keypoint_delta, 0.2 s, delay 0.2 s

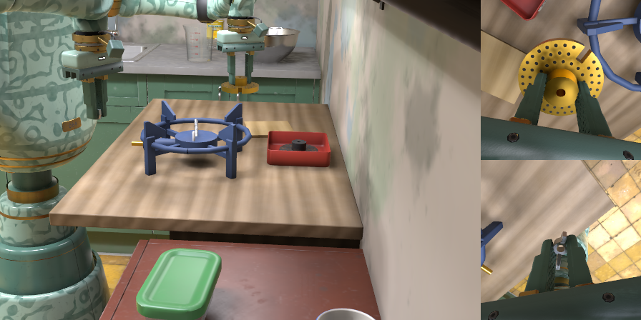R -275 294 1095, 0 100 0, -56 0 -83, 14. L 4 300 1458, 0 100 1, -92 1 -38, 33. Base. Camera 473, 1 34 94, 100 -2 0

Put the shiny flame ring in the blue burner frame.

R500500500492500488507500511 L442497416510500506492500494 B500500500
